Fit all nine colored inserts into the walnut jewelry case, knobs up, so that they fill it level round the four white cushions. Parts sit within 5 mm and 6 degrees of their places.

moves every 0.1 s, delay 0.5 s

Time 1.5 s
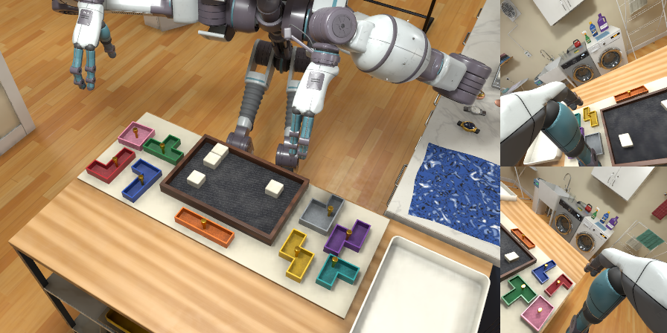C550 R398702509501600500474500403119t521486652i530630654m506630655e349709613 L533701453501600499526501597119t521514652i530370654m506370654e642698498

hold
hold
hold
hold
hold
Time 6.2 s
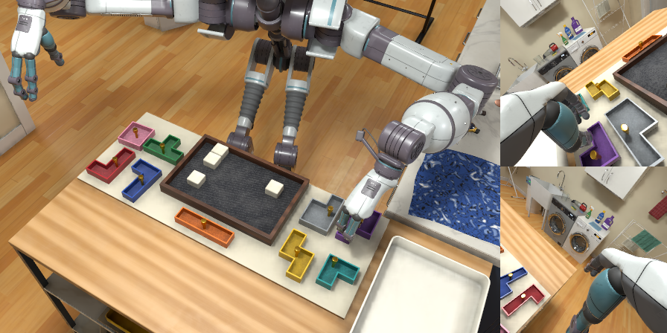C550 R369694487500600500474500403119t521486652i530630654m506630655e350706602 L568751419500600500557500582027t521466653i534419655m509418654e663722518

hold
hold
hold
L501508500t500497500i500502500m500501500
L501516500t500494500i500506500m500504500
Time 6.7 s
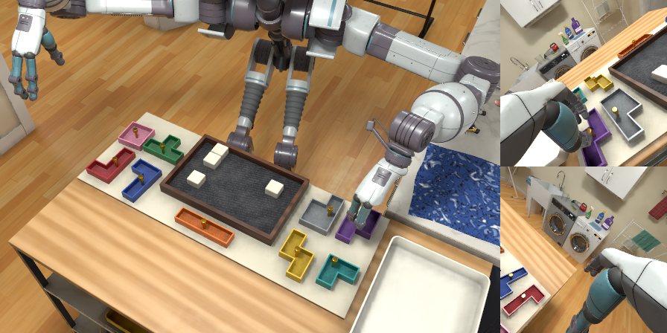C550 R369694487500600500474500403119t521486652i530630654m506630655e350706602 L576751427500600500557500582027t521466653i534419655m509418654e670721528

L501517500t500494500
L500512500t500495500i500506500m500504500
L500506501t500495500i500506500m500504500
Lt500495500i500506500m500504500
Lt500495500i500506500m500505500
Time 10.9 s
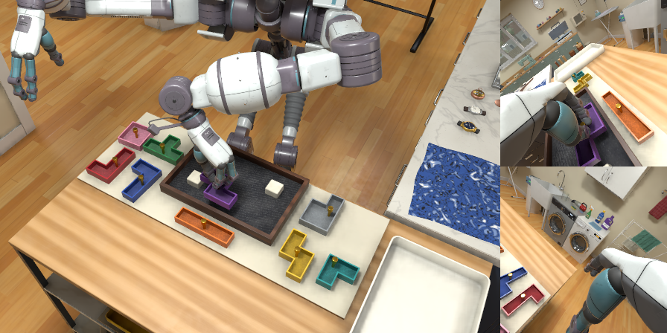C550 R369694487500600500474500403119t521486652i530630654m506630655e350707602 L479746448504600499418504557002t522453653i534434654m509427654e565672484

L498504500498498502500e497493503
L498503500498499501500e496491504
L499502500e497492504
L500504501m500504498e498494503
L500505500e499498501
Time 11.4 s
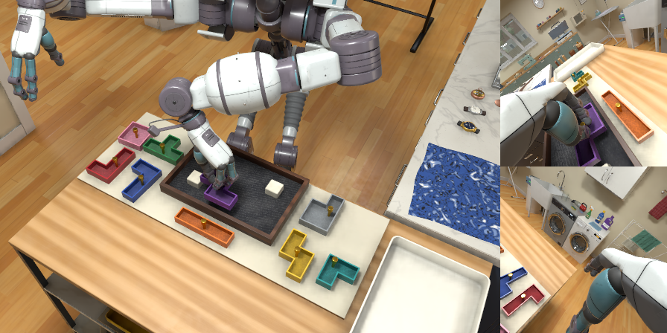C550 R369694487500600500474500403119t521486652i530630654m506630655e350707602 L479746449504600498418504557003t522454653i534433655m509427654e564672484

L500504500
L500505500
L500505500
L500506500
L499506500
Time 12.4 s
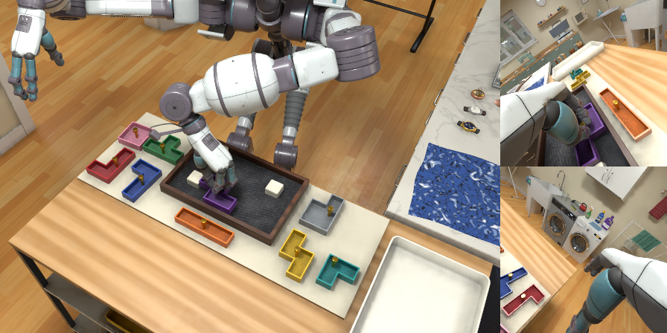C550 R369694487500600500474500403119t521486652i530630654m506630655e350707602 L479751448502600496417504555003t522454653i534433655m509427654e562669485

hold
hold
L500500500i500502499
hold
R499500500 Lt500495499
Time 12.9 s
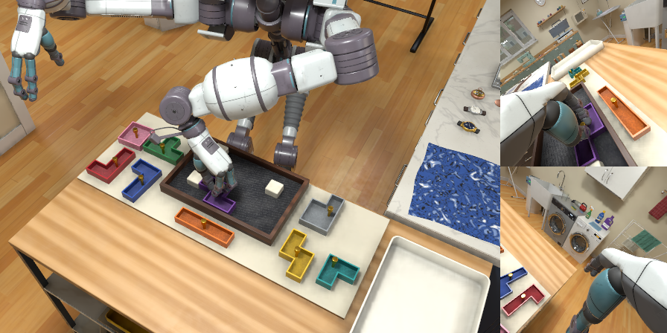C550 R369694487500600500474500403119t521486652i530630654m506630655e350707602 L478754448502600496417504555003t521454653i534433655m509427654e562671484

R495500501 Lt500498500i499500500m500501500
R489500503 Lt500501500m500499500
R480500506 L500498500i500499500
R472500508 L500497500t500501500i500499500m500499500
R469500509 L500496500t500501500i500498500m500499500
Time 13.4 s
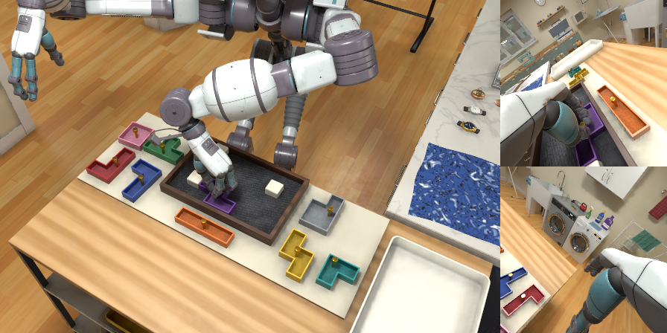C550 R369694487500600500474500403119t521486652i530630654m506630655e350707602 L478755448502600496417504555002t521453653i534434654m508428654e562671484

R471500509 L499494500t500503500i500497500m500497500
R478500507 L496489501500501500500t500507500i500492500m500493500
R486500504 L492484504500502500500t500509500i500487500m500491500
R494500502 L480486509500504500500m501494500
L467490514501507500500m501498500
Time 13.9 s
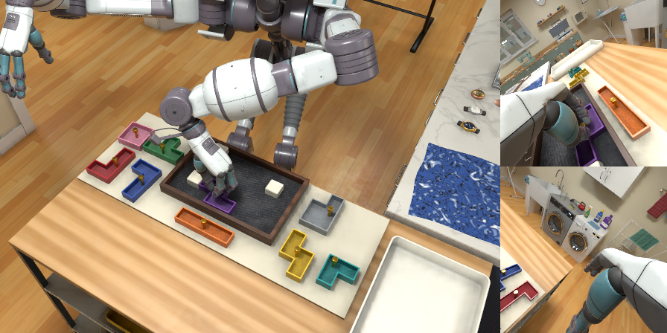C550 R359694490500600500474500403119t521486652i530630654m506630655e349708605 L478754448502600496417504555006t521455653i533432654m508426654e562671484

R499500500 L454496519501509500500m501501500
L448499521501511501500m500502500e461499508
L445501523501512501500e459499510
R500500500 L445499523500512501500
L445499523500512501500
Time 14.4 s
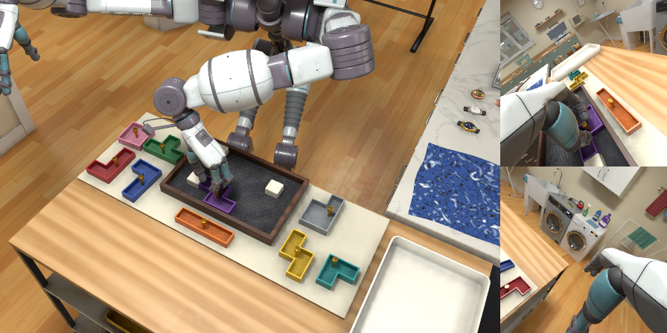C550 R351694492500600500474500403119t521486652i530630654m506630655e349709608 L472748451502600496419504559026t521464653i533419654m509417654e559669485

L445500523501512501500e461520505
L445501522501512501500e463541497
L446502521501511501500e463546498
L448502520500511501500e462528508
L450501521500511501500e462512516
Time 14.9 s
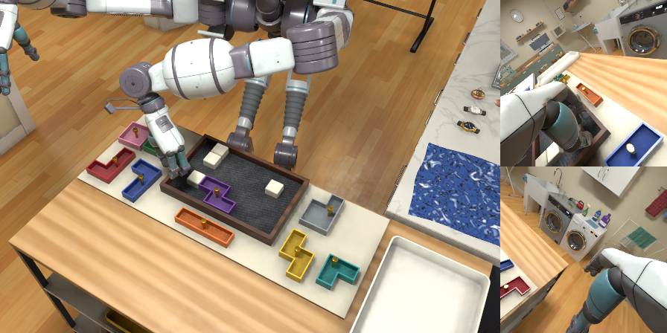C550 R351694492500600500474500403119t521486652i530630654m506630655e349709608 L444747462501600498433502574026t521465653i533418654m509418654e538669489

L457502519500509501500
L467506514500507501500
L480510507500504501500
L491510502500502501500
L498507500
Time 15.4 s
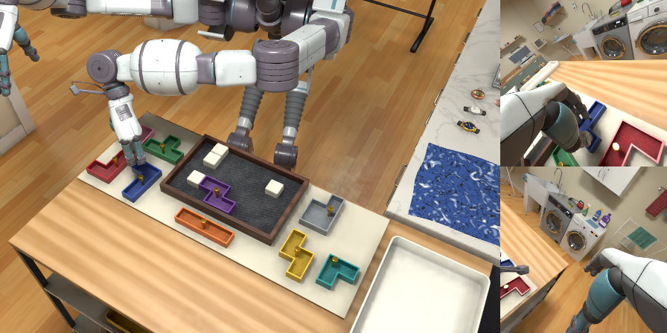C550 R351695491500600500474500403119t521486652i530630654m506630655e349709608 L415748473501600500450501587026t521465653i533418654m509418654e517684492

hold
hold
hold
L500508499t501499500i500501500m500501500
L500516499t501496500i500504500m500504500
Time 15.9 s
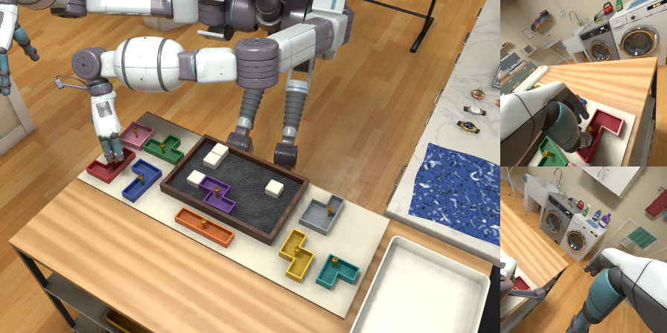C550 R351694492500600500474500403119t521486652i530630654m506630655e349709608 L403751478501600500458500591026t521465653i533418654m509419654e505687498

L500517500m500504500
L499512500t500496500i500505500m500504500
L500506500t500496500i500505500m500504500
Li500505500m500504500
L500500500t500496500i500505500m500505500
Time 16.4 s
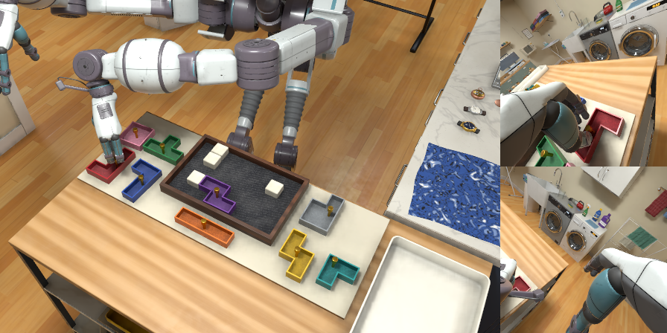C550 R351694492500600500474500403119t521486652i530630654m506630655e349709608 L403754478500600500458500591025t521465653i533419654m509419654e505688498

Lt500496500i500505500m500505500
Lt500496500i500505500m500505500
Lt500501500i500505500m500505500
Lt500498499i500501499m500500499
Lt500493498i499501499m500501499
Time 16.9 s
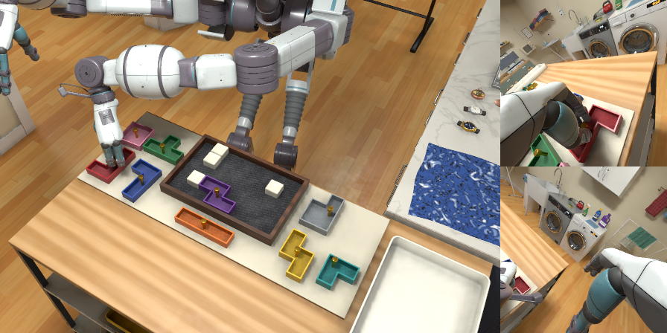C550 R351694492500600500474500403119t521486652i530630654m506630655e349709608 L403758478500600500458500591012t522459653i533426655m509426654e505691497

Lt500491498i499501499m500501499
Li499503499m500503499
hold
hold
L500495500
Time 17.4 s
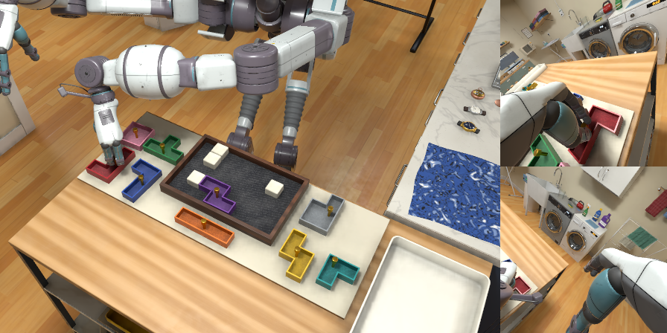C550 R351694492500600500474500403119t521486652i530630654m506630655e349709608 L403758478500600500458500591006t522457653i534431655m509430654e505691497

L500487500
L500475500
L503467499500502500500
L516466493499513500500
L532472486499525501500
L544484480500533501500
L549494479500536501500
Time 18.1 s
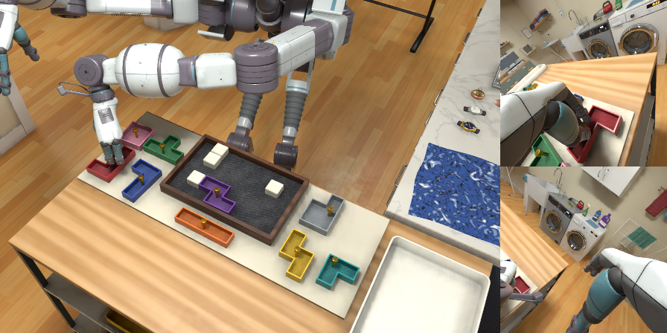C550 R351694492500600500474500403119t521486652i530630654m506630655e349709608 L403756478500600500458500591005t522455653i533430655m509430654e505690497

L549500478500539502500
L549500478500540502500
L551500478500540502500
L552500478500540502500
L551500477501540502500
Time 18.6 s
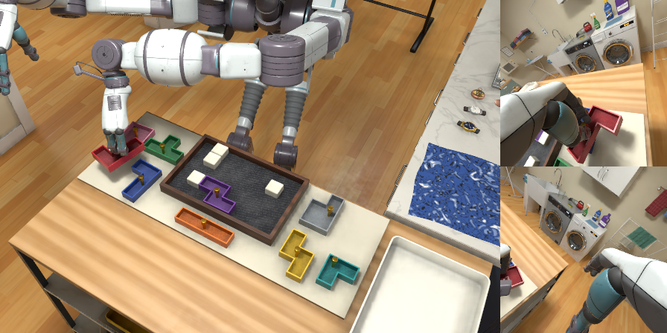C550 R351694492500600500474500403119t521486652i530630654m506630655e349709608 L414741474500600499488501599005t522455653i533430655m509430654e525680490

L548501478501538502500e574522501
Re500498502 L540504481501532503500e558519504
L531507485501525502500e539520503
L519511490502515501500e521517501
L508514495502507500500e509513499
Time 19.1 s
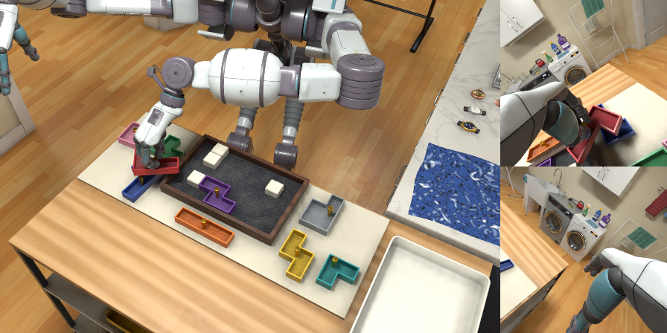C550 R351694492500600500474500403119t521486652i530630654m506630655e349709608 L440741463497600498556503582005t522455653i533430655m509430654e572687478

L501509499
hold
L501500500500500500500
hold
hold
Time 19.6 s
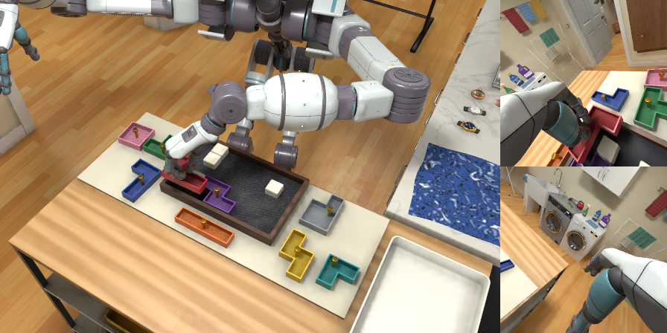C550 R351694492500600500474500403119t521486652i530630654m506630655e349708608 L459744454495600501590504544005t522455653i533430655m509430654e599697479

L500502500500500499500
L500504500500500498500
L500504501
L500503500
L500504500t501494498m499504498
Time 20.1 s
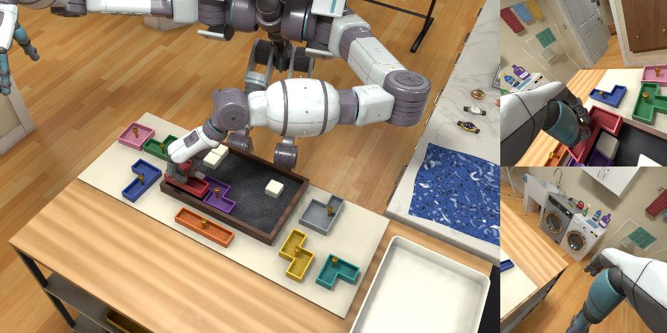C550 R351694492500600500474500403119t521486652i530630654m506630655e349708608 L459746454495600502591504542005t522455653i533430655m509430654e599699479

L500505500
L500505500
L500505500
L500505500
L500506500
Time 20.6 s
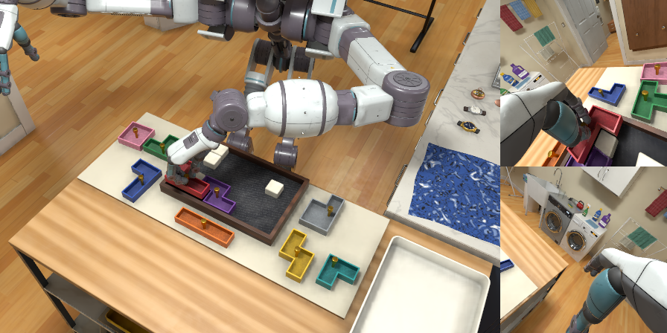C550 R351694492500600500474500403119t521486652i530630654m506630655e349708608 L459748454497600502591502542005t522455653i533430655m509430654e599699479

L500506500
L500505500
L500505500
L500506500
L500506500
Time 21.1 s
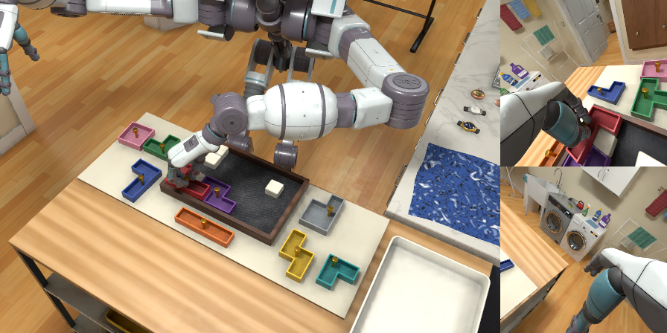C550 R351694492500600500474500403119t521486652i530630654m506630655e349708608 L459751454497600502591502542004t522455653i533430655m508431654e599700479

L500505500
L500503500
hold
hold
Lt500497499i500502499m500501499
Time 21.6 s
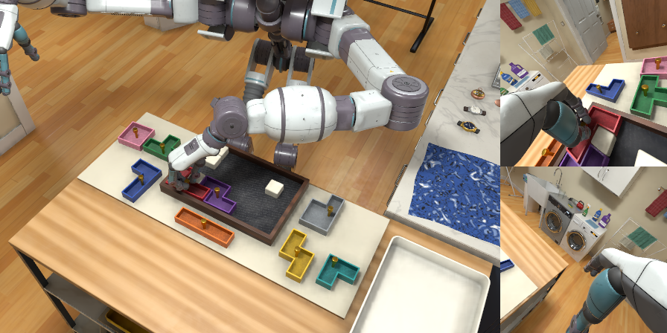C550 R351694492500600500474500403119t521486652i530630654m506630655e349708608 L459754454497600502591502542004t522455653i533430655m508431654e599702479

L499499500t500499500i500501500m500501500
Lt500501500i500499500m500499500
L500497500
L500495500t500501500i500499500m500499500
L500492500t500501500i500499500m500498500
L497488503499499500500t500504500i500495500m500495500
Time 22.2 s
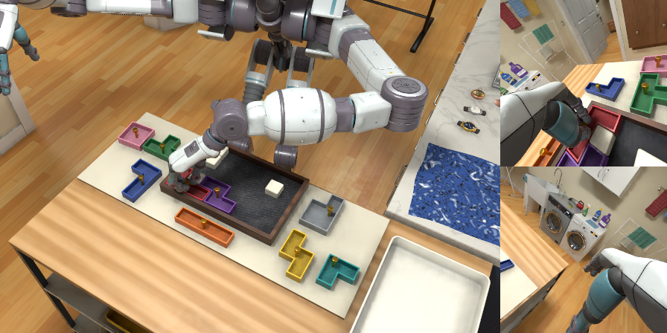C550 R351694492500600500474500403119t521486652i530630654m506630655e349708608 L459755454497600502591502542004t522455653i534430654m508431654e599703478

L493484508499497499500t500508500i500491500m500491500
L484486520500495499500t500508500i500491500m500491501e484481500
L475491531500492499500
L467496540500489499500m501497500
L462499546500488499500t500501500
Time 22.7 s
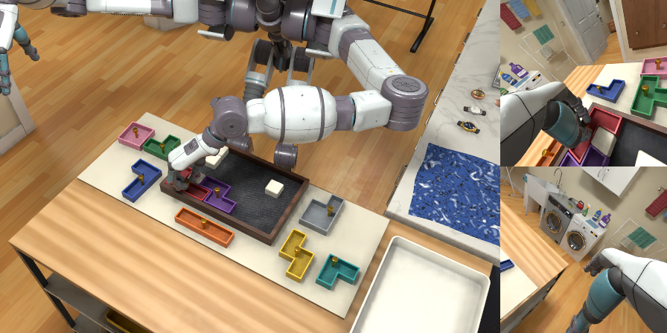C550 R351694492500600500474500403119t521486652i530630654m506630655e349708608 L459752454497600502591502542008t522457653i534428655m508428654e598702479

L460501548499487499500
L460500549499487499500e445479503
L460499549499487499500e442479506
L461499548500487499500e441481509
L462500547500488499500
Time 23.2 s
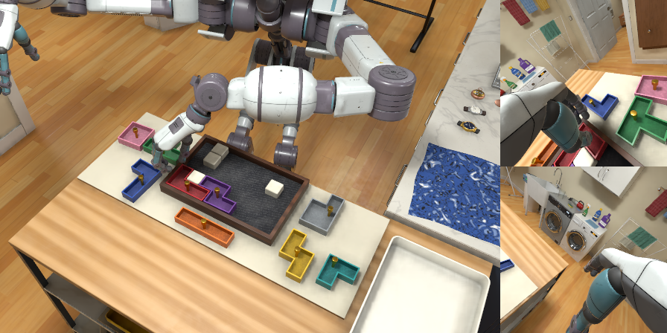C550 R351694492500600500474500403119t521486652i530630654m506630655e349708608 L447747468498600501584501554026t522465653i534418655m509418654e588693478

L464501544500489499500
L470504537500490500500
L477508528499492500500
L487510516
L495510507500499500500
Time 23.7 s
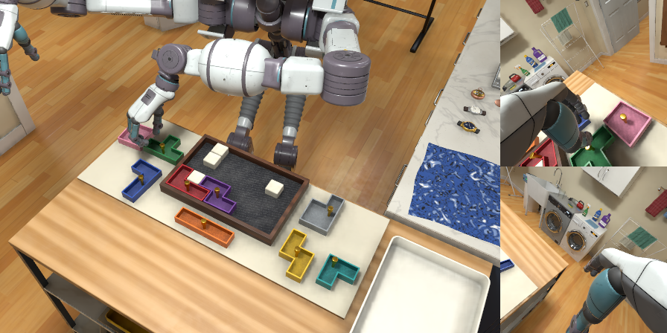C550 R351694492500600500474500403119t521486652i530630654m506630655e349708608 L426747494499600500568500573027t522466653i534418655m509418654e559683480

L499506501
L500503500
L500500500500500500500
hold
L500501500t500499500i500502500m500501500
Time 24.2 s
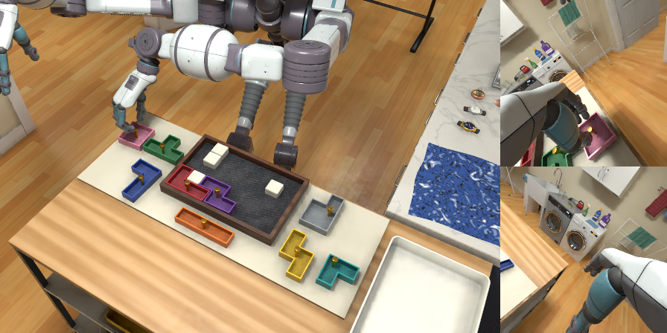C550 R351694492500600500474500403119t521486652i530630654m506630655e349708608 L413751509500600499558501582027t522466653i534418655m509418654e535680486

L500509500t500496500i500505500m500504500
L500516500i500505500
L500516500t500496500i500506500m500504500
L500511500t500497500i500506500m500504500
L500505500t500497500i500506500m500504500
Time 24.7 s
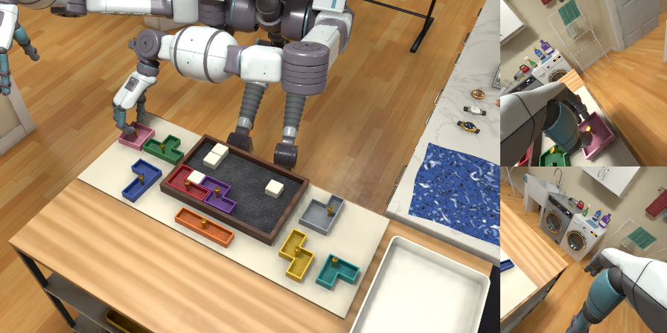C550 R351694492500600500474500403119t521486652i530630654m506630655e349708608 L413752509500600500558500582027t522466653i534418655m509418654e535681486

L500502500t500497500i500506499m500504500
Lt499496500i500506499m500504500
Lt499496500i500505500m500505500
Lt500496500i500504500m500505500
Lt500499500i500499500m499500500
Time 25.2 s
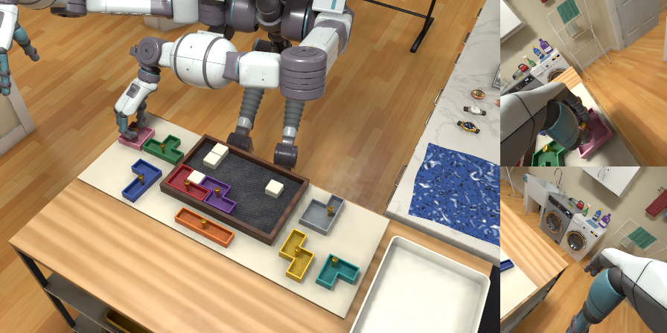C550 R351694492500600500474500403119t521486652i530630654m506630655e349708608 L413758509500600500558500582014t522460653i534427655m509424654e534684485

Lt501495498i499500499m499501499
Lt501492497i499501499m500502498
Lt501493498i499503499m500503498
Li499504499m500504499
Lt500496499
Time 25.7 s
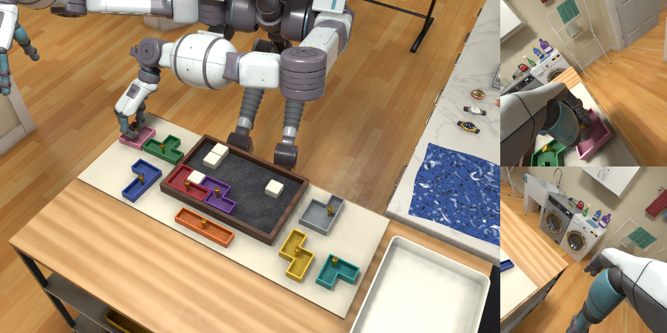C550 R351694492500600500474500403119t521486652i530630654m506630655e349708608 L413758509500600500558500582005t521457654i534434655m509429655e534685485

Lt500497499i500502499m500503499
L500499500
L500495500
L500488500
L500477500
L502468498500499500500
